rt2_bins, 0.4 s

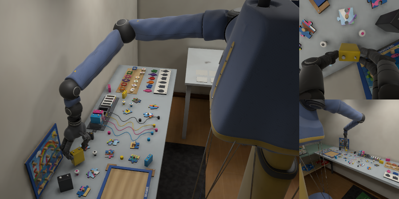R 788 61 888, 9 0 -100, 56 82 5, 55, tips 0 -39 176, 15 39 178, -15 38 178. Base. Camera 265 1012 1842, 14 -84 -53, -99 -17 1

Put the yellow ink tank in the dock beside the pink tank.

0 122 121 200 128 128 108 188 128 128 128 128 128 128 128 128 128 128 128 128
